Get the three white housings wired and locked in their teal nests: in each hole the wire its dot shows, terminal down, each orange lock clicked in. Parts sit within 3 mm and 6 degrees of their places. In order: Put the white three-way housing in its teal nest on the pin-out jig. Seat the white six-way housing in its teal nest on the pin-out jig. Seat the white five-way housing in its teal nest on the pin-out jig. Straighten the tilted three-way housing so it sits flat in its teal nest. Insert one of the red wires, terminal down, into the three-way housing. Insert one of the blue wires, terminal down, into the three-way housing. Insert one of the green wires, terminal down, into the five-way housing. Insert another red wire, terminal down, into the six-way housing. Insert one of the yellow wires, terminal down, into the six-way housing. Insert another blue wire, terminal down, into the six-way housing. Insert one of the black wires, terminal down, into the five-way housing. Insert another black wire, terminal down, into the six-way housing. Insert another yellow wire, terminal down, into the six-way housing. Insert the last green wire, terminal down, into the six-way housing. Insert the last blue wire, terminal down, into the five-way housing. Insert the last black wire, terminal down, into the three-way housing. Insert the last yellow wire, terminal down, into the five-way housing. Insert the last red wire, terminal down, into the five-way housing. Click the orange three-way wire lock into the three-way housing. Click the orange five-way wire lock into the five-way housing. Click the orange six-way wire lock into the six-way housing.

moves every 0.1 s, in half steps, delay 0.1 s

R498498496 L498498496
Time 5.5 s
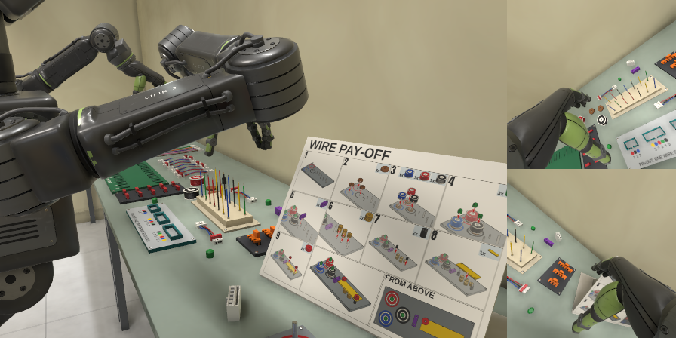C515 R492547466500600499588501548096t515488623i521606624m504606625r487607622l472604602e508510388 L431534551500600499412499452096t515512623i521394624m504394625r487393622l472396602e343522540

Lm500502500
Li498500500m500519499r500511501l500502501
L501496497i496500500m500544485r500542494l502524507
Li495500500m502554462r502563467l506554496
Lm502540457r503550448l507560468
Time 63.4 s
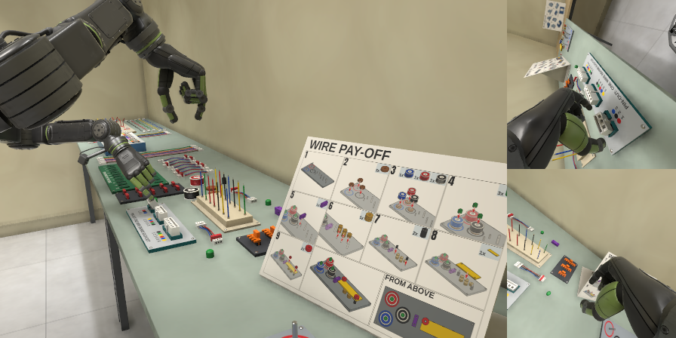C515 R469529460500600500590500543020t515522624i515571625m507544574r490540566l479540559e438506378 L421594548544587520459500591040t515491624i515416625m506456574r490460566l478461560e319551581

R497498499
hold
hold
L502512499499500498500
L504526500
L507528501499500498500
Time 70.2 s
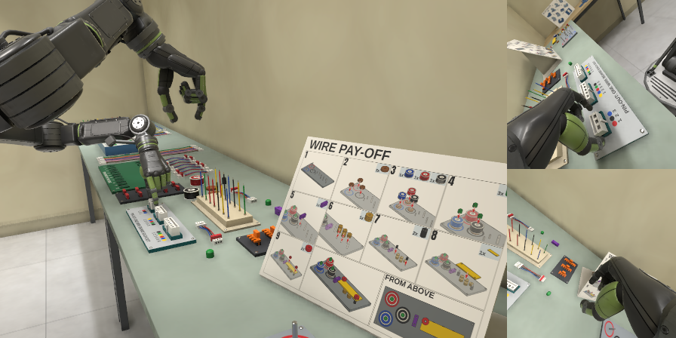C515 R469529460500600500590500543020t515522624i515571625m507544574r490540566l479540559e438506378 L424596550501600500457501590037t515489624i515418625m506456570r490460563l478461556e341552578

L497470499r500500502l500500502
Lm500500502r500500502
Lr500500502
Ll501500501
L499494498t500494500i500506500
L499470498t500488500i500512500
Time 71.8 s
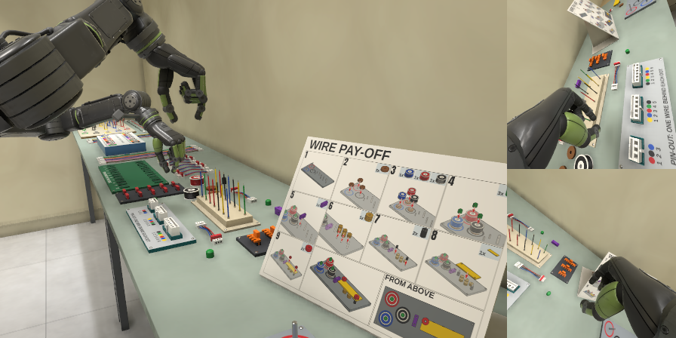C515 R469529460500600500590500543020t515522624i515571625m507544574r490540566l479540559e438506378 L442577549505600499406505535000t516465623i516444624m506456573r490460565l479461558e346544578

L559500496498434496500t499505502i499495502r500500501
L559500496498432496500t501495499i501505499m500500499r500500499l500500499
L559500497498434496500t500502501i500496501m500500501r500500501l501500500
L559502497498436496500m500500501
L558506498498444496500i499495501m500500501r500500501l500500501
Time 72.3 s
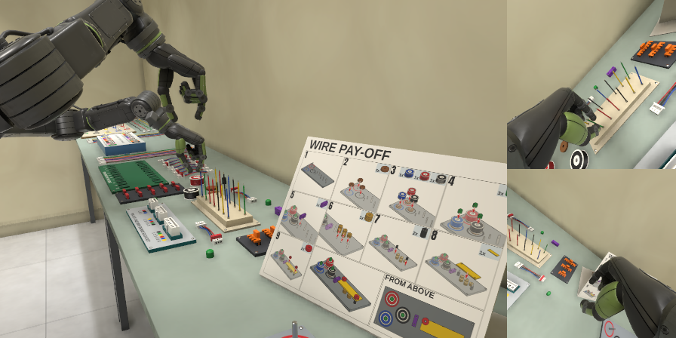C515 R469529460500600500590500543020t515522624i515571625m507544574r490540566l479540559e438506378 L459577549508600500404507474004t515467624i516440625m506456575r490460566l479461559e361544571

L540514499499464498500
L519524499500484500500
L504530500
L498530501501498497500e499510498
L497518499
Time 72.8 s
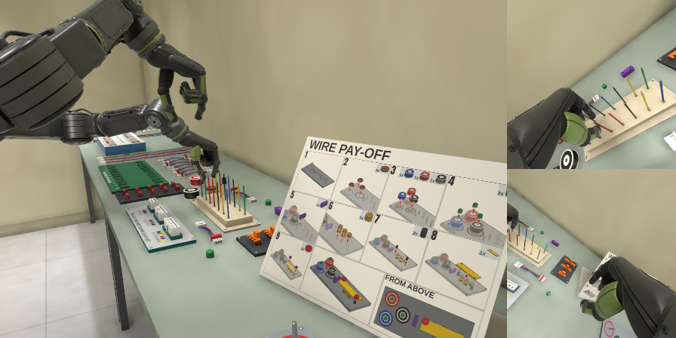C515 R469528460500600500590500543020t515522624i515571625m507544574r490540566l479540559e438506378 L466584548509600501410508457006t515468624i516438625m506456575r490460566l478461560e367546566

hold
hold
L498498501
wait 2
L496498502
hold
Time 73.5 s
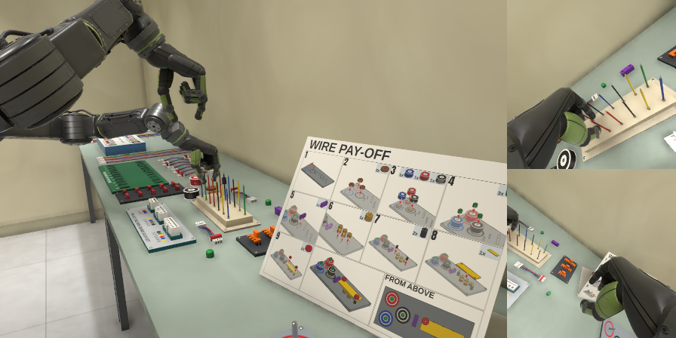C515 R469529460500600500590500543020t515522624i515571625m507544574r490540566l479540559e438506378 L466585549509600501410509457006t515468624i516438625m506456575r490460566l478461560e367547566

hold
hold
Lt500494500i501505500
hold
Li500505500
Lt500495500i500505500
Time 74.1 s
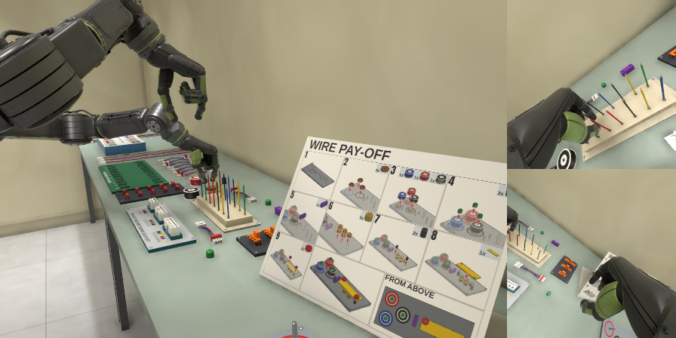C515 R469529460500600500590500543020t515522624i515571625m507544574r490540566l479540559e438506378 L466585549509600501410509457000t515463625i516443625m506456575r490460566l478461560e367547566

Lt500495500i500505500
Lt500495500i501505500
Lt500497499i501504499m500500499r500500499l501500499
Li501504498m500500498r500500498l501500498
Li500503498m500500497r500500497
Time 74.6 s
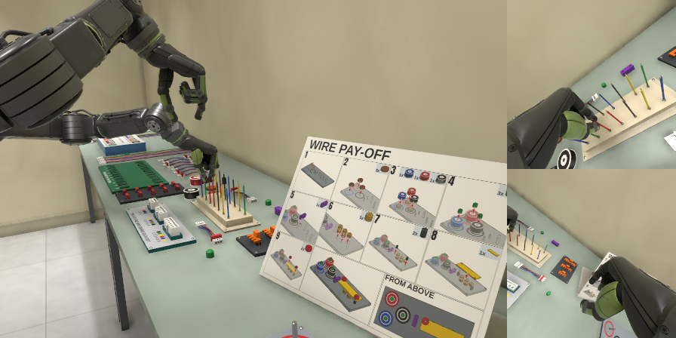C515 R469529460500600500590500543020t515522624i515571625m507544574r490540566l479540559e438506378 L466585549509600501410509457000t515462625i517448626m506456574r490460565l479461559e367547566

Li500500499m500500497l500500498
hold
L497486499
L497466499
L496452500500500500500
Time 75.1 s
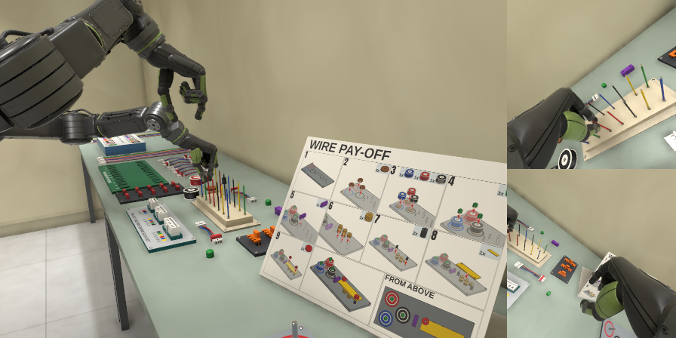C515 R469529460500600500590500543020t515522624i515571625m507544574r490540566l479540559e438506378 L466582549509600501410509457000t515463625i517449626m506456571r490460563l479461557e367545566

L492450501
L482456503
L467466505
L451478507
L435488511501500502500
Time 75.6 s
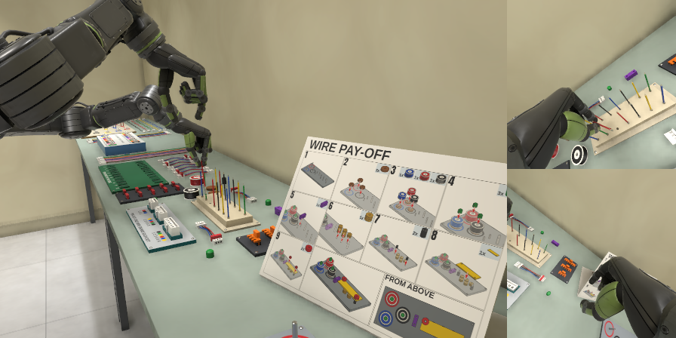C515 R469529460500600500590500543020t515522624i515571625m507544574r490540566l479540559e438506378 L459572550509600502410509457000t515463625i517449626m506456571r490460563l479461557e363542570

L416494517
L394496520e410494545
L388500517
L398502514499502503500
L417506503
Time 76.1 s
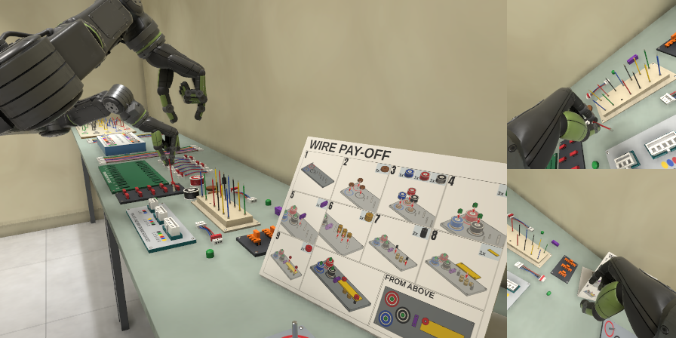C515 R469528460500600500590500543020t515522624i515571625m507544574r490540566l479540559e438507378 L432572555508600502410508458000t515463625i517449626m506456571r490460563l479461557e340541581

L441512494
L461512488
L473510487
L484506492
L490502497
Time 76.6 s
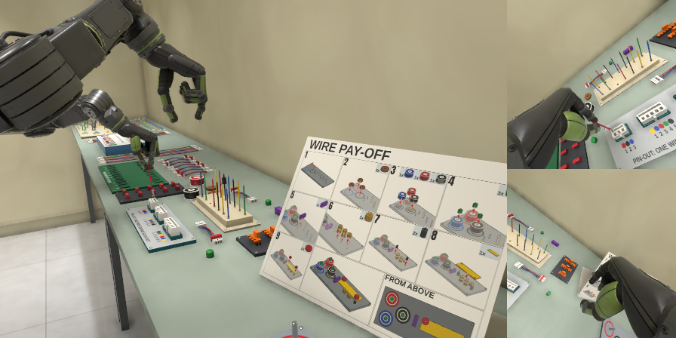C515 R469529460500600500590500543020t515522624i515571625m507544574r490540566l479540559e438507378 L422575553507600502410507458000t515463625i517449626m506456571r490460563l479461557e331542582

hold
hold
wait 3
L501498497
hold
hold
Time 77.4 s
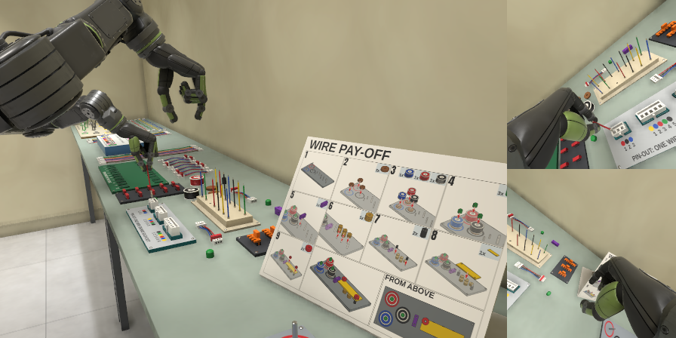C515 R469529460500600500590500543020t515522624i515571625m507544574r490540566l479540559e438507378 L422575553507600501410507458000t515463625i517449626m506456571r490460563l479461557e331542582

hold
L500496500498500505500
L501496502495500509500
L500498500496500506500
L499498498
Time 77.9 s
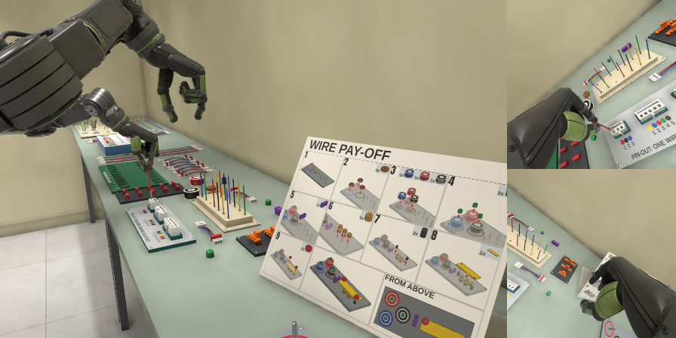C515 R469529460500600500590500543020t515522624i515571625m507544574r490540566l479540559e438507378 L422575553503600499409502458000t515463625i517449626m506456571r490460563l479461557e333541582

hold
hold
L497500499
hold
L497504499
L497506499
